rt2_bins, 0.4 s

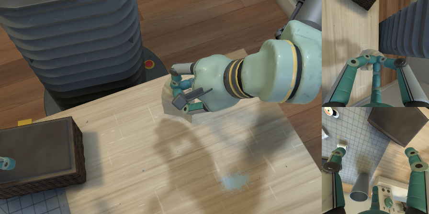R 592 -145 229, 0 0 -100, 0 100 0, 142, tips 0 -82 147, 71 41 147, -71 41 147. L 418 189 154, -45 -46 -77, -53 -55 64, 0, tips 0 9 144, 7 0 142, -7 -1 142. Camera 705 99 691, -43 8 -90, 22 97 -2

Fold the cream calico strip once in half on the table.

0 128 128 128 128 128 128 0 128 128 128 128 128 128 128 128 128 155 103 106 128 128 128 236 128 128 128 128 128 128 128 128 128
